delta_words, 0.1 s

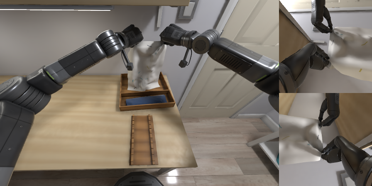R 133 189 574, -9 48 87, -88 -44 15, 0, tips 15 36 125, 22 50 126, 3 50 127, -13 47 121, -28 49 109. L -25 190 556, -9 48 87, -84 44 -33, 0, tips 15 -40 124, 22 -54 127, 4 -50 125, -13 -47 122, -28 -49 109. Base. Head -3 36. Camera 498, 1 72 69, 100 -1 0

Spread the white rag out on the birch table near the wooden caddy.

R down 11 away 10 tipnear 2t501514496i499491497m501494497r500500500l500500500 L left 2 down 12 away 11 tipnear 2t501493497i499511496m501502499r500500500l500499500 B500500500 E500500
